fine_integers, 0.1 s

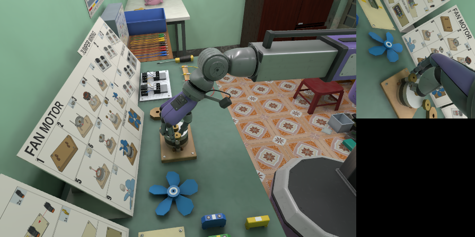R 812 75 88, 6 -16 -99, 91 42 -1, 16, tips 13 31 122, 24 64 123, 6 61 122, -8 28 69, -17 31 60. Base. Camera 816 528 538, -2 -76 -65, -99 9 -7
81234,7452,8830,16206,25240,-1483,1574,1344,3137,12171,2427,6369,12303,639,6054,12201,-817,2841,6894,-1663,3107,5974,0,0,0

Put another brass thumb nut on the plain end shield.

81376,7574,8706,22028,20589,-1986,129,1640,4503,11708,2208,5360,12024,604,5475,11969,-822,2770,6599,-1648,3110,5774,2,-2,0
